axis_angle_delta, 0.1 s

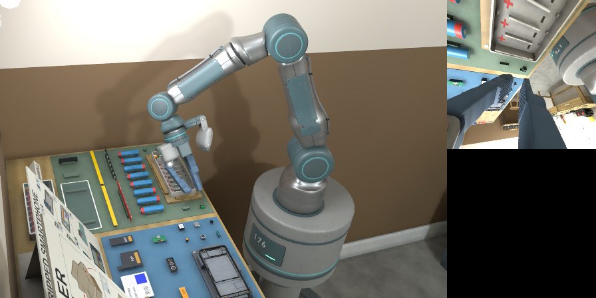R 384 -132 66, -7 59 -81, -94 24 26, 18. Base. Camera 1198 658 958, -63 -55 -55, -71 69 13

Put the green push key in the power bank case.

position: -0.5 1.4 -1.1
base: 0.0 0.0 0.0
